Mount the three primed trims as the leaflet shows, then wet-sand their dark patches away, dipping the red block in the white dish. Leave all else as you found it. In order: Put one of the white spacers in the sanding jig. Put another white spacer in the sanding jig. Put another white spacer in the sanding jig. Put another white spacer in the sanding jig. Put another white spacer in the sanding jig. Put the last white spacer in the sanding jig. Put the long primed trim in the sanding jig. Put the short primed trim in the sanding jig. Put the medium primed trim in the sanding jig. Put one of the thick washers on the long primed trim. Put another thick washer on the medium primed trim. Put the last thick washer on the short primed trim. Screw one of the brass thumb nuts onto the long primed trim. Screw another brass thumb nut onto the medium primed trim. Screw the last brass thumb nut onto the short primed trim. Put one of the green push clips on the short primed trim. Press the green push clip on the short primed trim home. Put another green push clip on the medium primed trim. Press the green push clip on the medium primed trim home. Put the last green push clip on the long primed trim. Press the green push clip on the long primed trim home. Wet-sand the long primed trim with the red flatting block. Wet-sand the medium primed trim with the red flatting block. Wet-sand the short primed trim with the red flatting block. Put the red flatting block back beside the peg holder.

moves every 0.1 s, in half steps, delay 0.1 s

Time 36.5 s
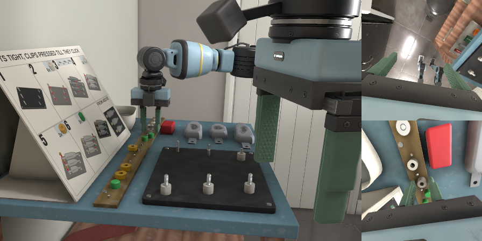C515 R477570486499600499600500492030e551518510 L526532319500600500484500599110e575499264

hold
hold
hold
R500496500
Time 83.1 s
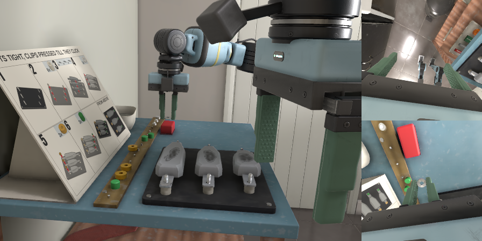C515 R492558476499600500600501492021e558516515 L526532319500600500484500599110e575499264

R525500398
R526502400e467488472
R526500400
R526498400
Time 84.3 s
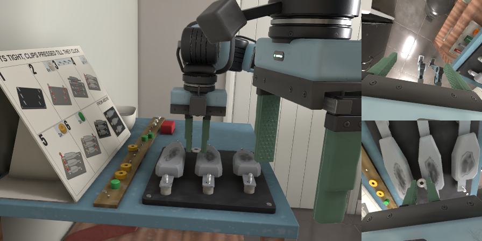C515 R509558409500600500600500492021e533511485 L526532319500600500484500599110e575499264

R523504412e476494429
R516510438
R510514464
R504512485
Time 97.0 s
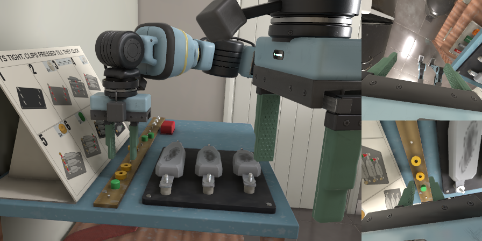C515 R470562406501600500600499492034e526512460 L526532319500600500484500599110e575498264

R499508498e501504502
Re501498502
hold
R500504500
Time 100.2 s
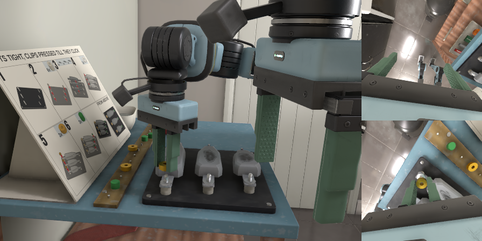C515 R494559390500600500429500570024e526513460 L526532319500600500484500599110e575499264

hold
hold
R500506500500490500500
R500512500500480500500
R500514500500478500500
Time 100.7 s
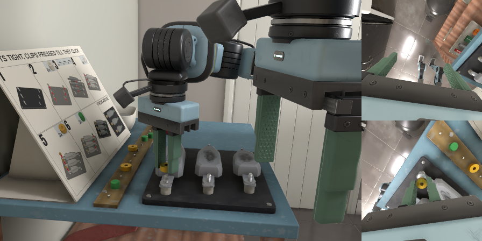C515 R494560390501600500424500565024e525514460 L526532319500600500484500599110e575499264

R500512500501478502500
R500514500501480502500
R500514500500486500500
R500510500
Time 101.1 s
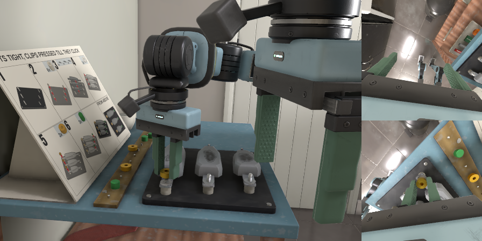C515 R494563390500600501416499554024e525516460 L526532319500600500484500599110e575499264

R500504500500504500500
R500502500500532500500
R500502500500566500500e501494502
R500502500500590500500
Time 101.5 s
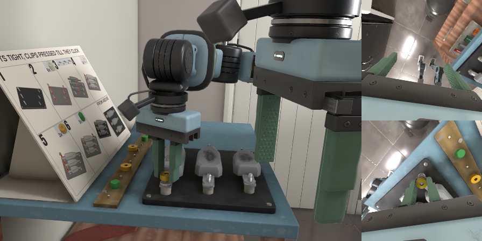C515 R494564390500600500424500565024e525516460 L526532319500600500484500599110e575499264

R500502500500604500500
R500502500500608500500e500496500
R500502500500610500500
R500502500501610502500e501492502
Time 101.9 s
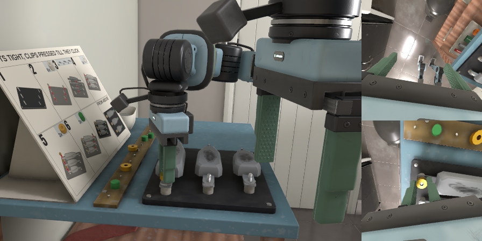C515 R494564389501600500482500598024e525515460 L526532319500600500484500599110e575499264

R500502500501610502500
R500502500500610500500
R498502501500610500500e501494502
R498502501500610500500
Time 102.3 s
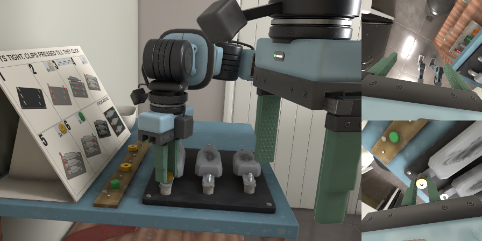C515 R494564389500600500568500573024e525514460 L526532319500600500484500599110e575499264

R498502501501610502500
R500502500501610502500e501494502
R500502500500610500500
R500502500500610500500e502492503
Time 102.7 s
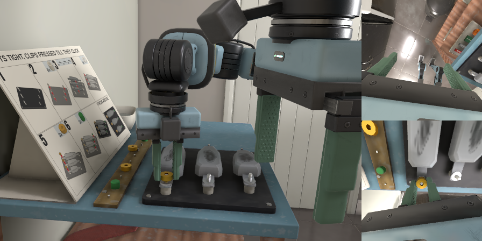C515 R494564389500600500600500498024e526513460 L526533319500600500484500599110e575499264

R498502501501608502500
R500502500501608502500e501492497
R500502500501610502500
R500502500501610502500e501490497
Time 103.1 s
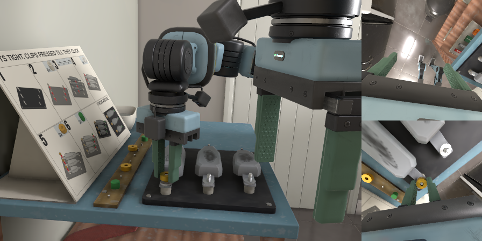C515 R494564389500600500567500425024e526511460 L526532319500600500484500599110e575498264

R500502500501610502500
R500502500501610502500
R500502500500608500500e501490497
R500502500500608500500
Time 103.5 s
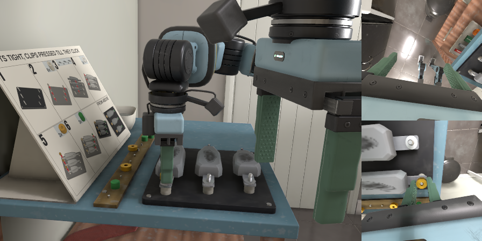C515 R494564389500600500489500401024e526510460 L526532319500600500484500599110e575499264

R500502500501610502500
R500502500500610500500e501490497
R500502500500610500500
R500502500500610500500e503488498
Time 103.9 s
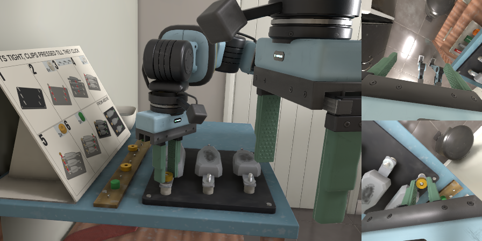C515 R494564389500600500420500441024e526508460 L526532319500600500484500599110e575498264

R500502500500606500500
R500502500500586500500
R500502500500560500500
R500502500500532500500
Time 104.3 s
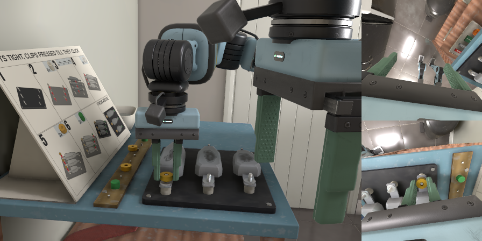C515 R494564389500600500400500507024e527506460 L526532319500600500484500599110e575499264

hold
hold
R500502500500500500510
R500502500500500500507
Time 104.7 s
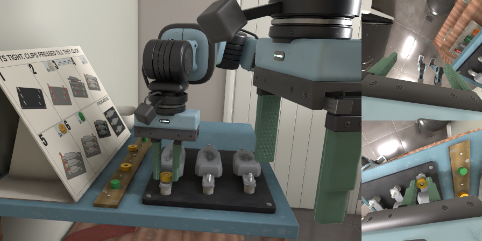C515 R494564389500600500401500516024e527506460 L526532319500600500484500599110e575498264

R500500500500494500500
R500498500500466500500e499496496
R500500500500434500500
R500500500500410500500
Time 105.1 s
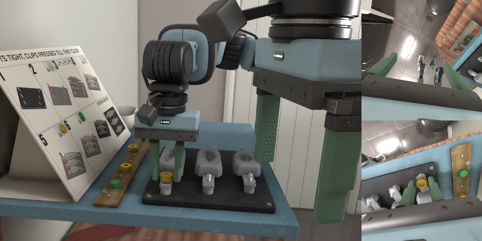C515 R494564390500600500400500499031e527506459 L526532319500600500484500599110e575498264

R498500501500396500500e500510500
R500500500500392500500
R500498500500392500500
R500500500500390500500e499506503
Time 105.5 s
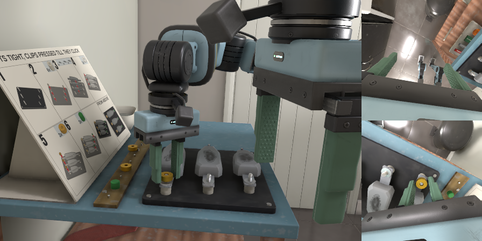C515 R494564389500600500430500429031e526509460 L526532319500600500484500599110e575499264

R499500498500390500500
R500500500502390499500
R500500500502392499500e499506498
R500502500500392500500
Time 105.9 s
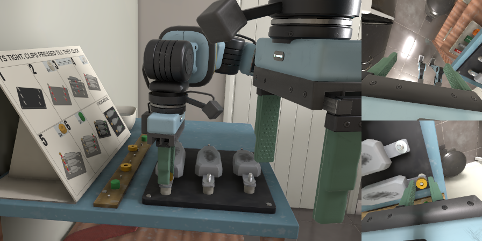C515 R494564390499600500495500400031e526510460 L526532319500600500484500599110e575499264

R500500500500390500500
R500500500500390500500e499502498
R500500500499390498500
R500500500499392498500
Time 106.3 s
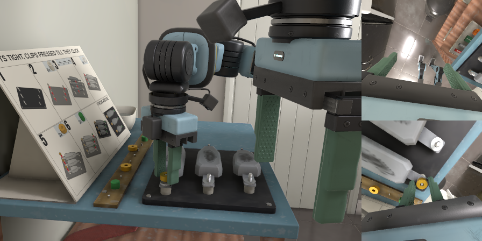C515 R494564390499600500570500429031e526512460 L526532319500600500484500599110e575499264

R500502500502392499500
R500500500501390502500e499504498
R500500500500390500500
R500500500500392500500e499504498
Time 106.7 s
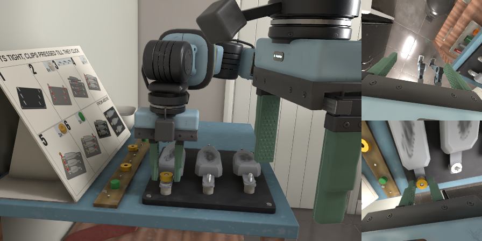C515 R494564389500600500599500514031e526514460 L526533319500600500484500599110e575499264

R500500500500392500500
R500500500500390500500e499504498
R500500500500390500500
R500500500500390500500e500498500
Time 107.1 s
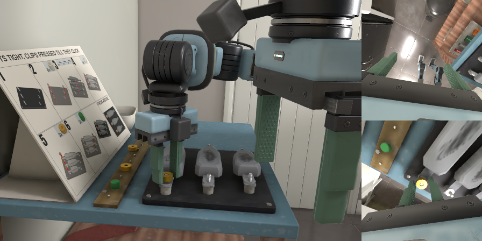C515 R494564390500600500565500576031e525515460 L526532319500600500484500599110e575499264

R500500500502390499500
R500498500500392500500
R500500500499392498500
R500500500500390500500e500502500
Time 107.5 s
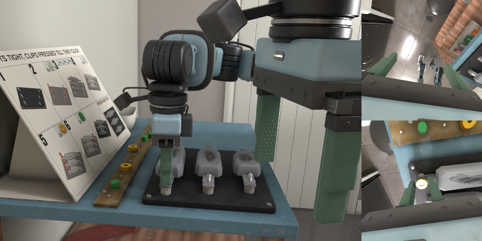C515 R494564389500600500478500598031e525516460 L526532319500600500484500599110e575499264

R500502500500394500500
R500500500500414500500
R500502500500440500500
R500500500500468500500
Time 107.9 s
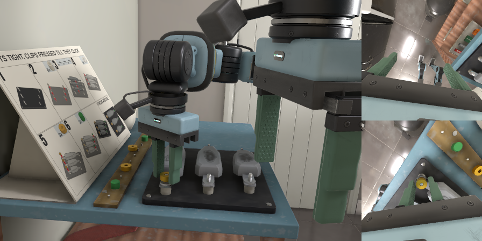C515 R494564390500600500420500560031e525517460 L526532319500600500484500599110e575499264

hold
hold
R500500500500500500469
hold
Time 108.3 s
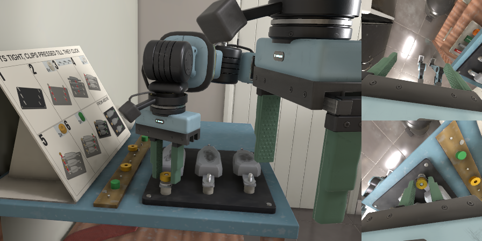C515 R494564390500600500415500552031e525517460 L526532319500600500484500599110e575499264

hold
hold
R500500500500506500500
R500500500500534500500e501490502
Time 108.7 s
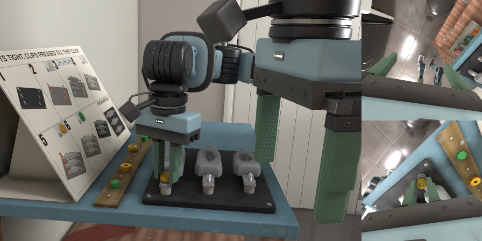C515 R494564390500600500415500552022e525517460 L526532319500600500484500599110e575499264

R500500500500566500500
R500500500500590500500
R500500500500602500500e501494502
R500500500500608500500
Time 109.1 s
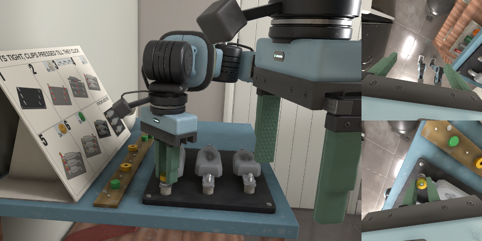C515 R494564390500600500445500584022e525516460 L526532319500600500484500599110e575499264

R500500500500608500500
R500500500500608500500e500496500
R500500500501610502500
R500500500501610502500
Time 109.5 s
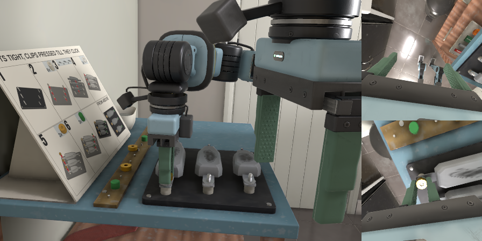C515 R494564389500600500523500597022e525515460 L526532319500600500484500599110e575499264

R500500500500610500500e501494502
R500500500500610500500
R500500500500608500500
R500500500500608500500e501494502
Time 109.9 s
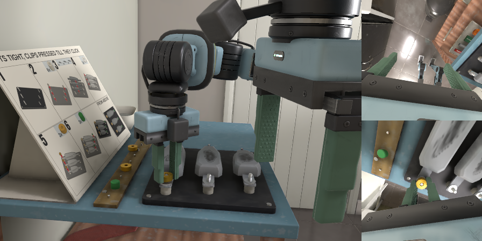C515 R494564389500600500588500548022e526514460 L526532319500600500484500599110e575499264

R500500500501610502500
R500500500501610502500e501488497
R500500500500608500500
R500500500500608500500
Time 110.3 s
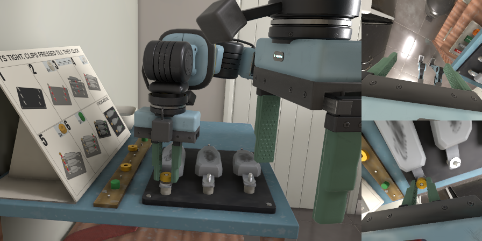C515 R494564389500600500595500468022e526513460 L526532319500600500484500599110e575499264

R500500500500610500500e501490497
R500500500500610500500
R500500500501610502500
R500500500501608502500e501492497
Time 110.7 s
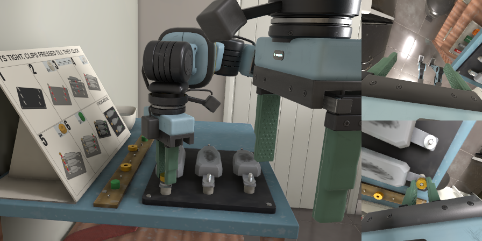C515 R494564389500600500540500409022e526511460 L526532319500600500484500599110e575498264

R500500500501608502500
R500500500500610500500e501490497
R500500500500610500500
R500500500500608500500e501488497
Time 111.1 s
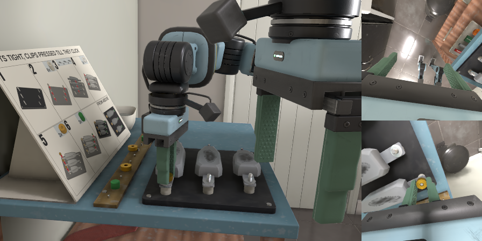C515 R494564389500600500460500408022e526510460 L526532319500600500484500599110e575499264

R500500500500608500500
R500500500500610500500
R500500500500606500500e502488496
R500500500500586500500
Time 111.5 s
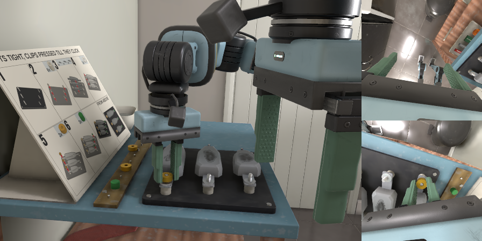C515 R494564389500600500403500477022e527507460 L526532319500600500484500599110e575499264

R500500500500562500500
R500500500500532500500
R500500500500510500500
hold
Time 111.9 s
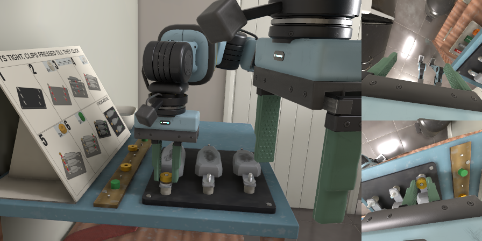C515 R494564389500600500401500515022e527506460 L526532319500600500484500599110e575499264

hold
R500500500500500500510
R500500500500500500509
hold
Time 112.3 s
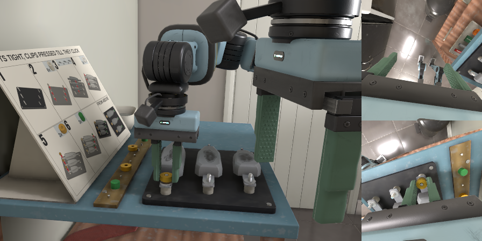C515 R494564389500600500401500515032e527506460 L526532319500600500484500599110e575499264

hold
R500500500500482500500
R500500500500450500500
R500500500500422500500e498504497
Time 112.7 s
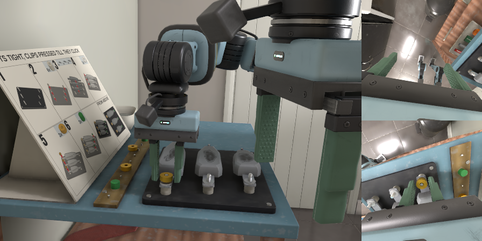C515 R494564389500600500400500510031e527507460 L526532319500600500484500599110e575499264

R498500501500402500500
R500500500500394500500
R500502500500392500500e498508501
R500500500500390500500
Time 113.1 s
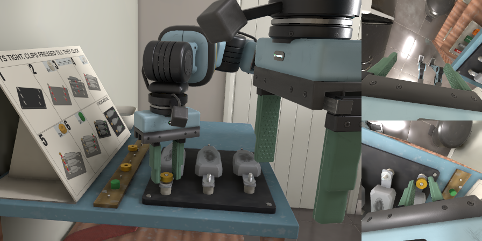C515 R494564389500600500423500436031e526509460 L526532319500600500484500599110e575499264

R500498500500390500500
R500500500500390500500e498504497
R500502500502392499500
R500500500500392500500
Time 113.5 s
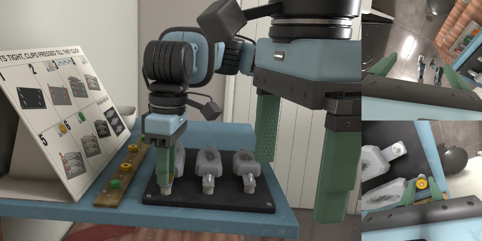C515 R494564390500600500496500400031e526510460 L526532319500600500484500599110e575499264

R500500500500390500500e499508503
R500500500500390500500
R500500500500392500500
R500500500500392500500e499502498
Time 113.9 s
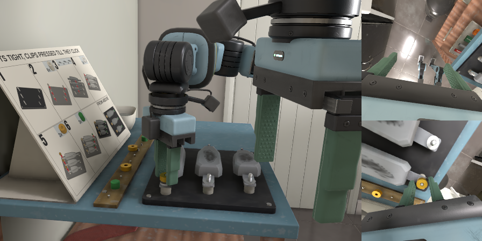C515 R494564389499600500563500422031e526512460 L526532319500600500484500599110e575499264

R500500500500390500500
R500500500500390500500
R500500500502392499500e500508500
R500500500502392499500
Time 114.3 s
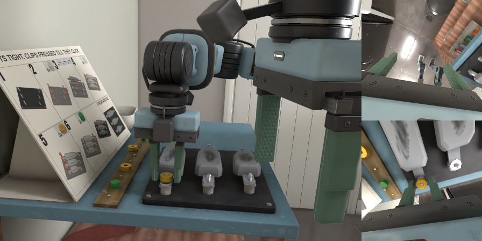C515 R494564389500600499600500494031e526514460 L526532319500600500484500599110e575499264

R500500500500390500500e500502500
R500500500500390500500
R500500500500392500500
R500502500500392500500e499502498
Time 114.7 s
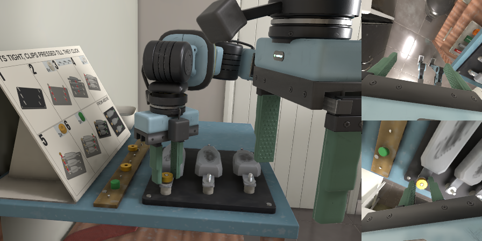C515 R494564390500600500572500569031e525514460 L526532319500600500484500599110e575499264

R500500500500390500500
R500498500500390500500
R500500500499392498500e500500500
R500500500499392498500
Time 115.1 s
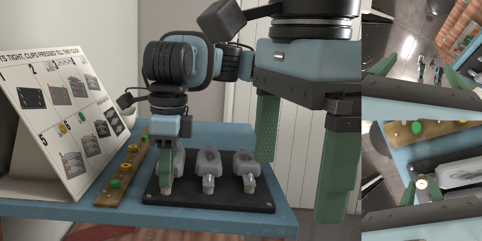C515 R494564390500600500498500600031e525516460 L526532319500600500484500599110e575499264

R500500500500390500500
R500500500500404500500
R500500500500426500500
R500500500500454500500
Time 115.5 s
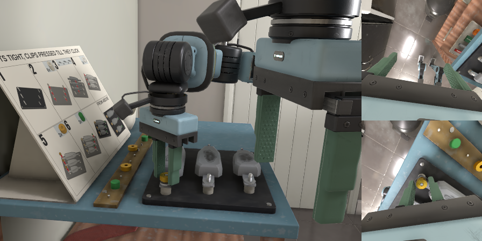C515 R494564390500600500423500564031e525517460 L526532319500600500484500599110e575499264

R500500500500480500500e500496500
hold
hold
R500500500500502500469
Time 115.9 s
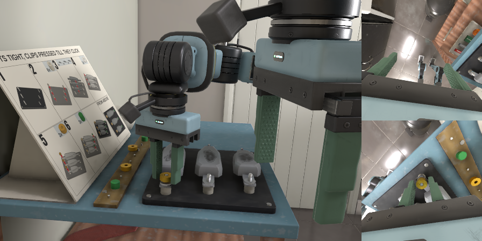C515 R494564390500600500415500552031e525517460 L526532319500600500484500599110e575499264

hold
R500500500500500500500
hold
R500500500500518500500
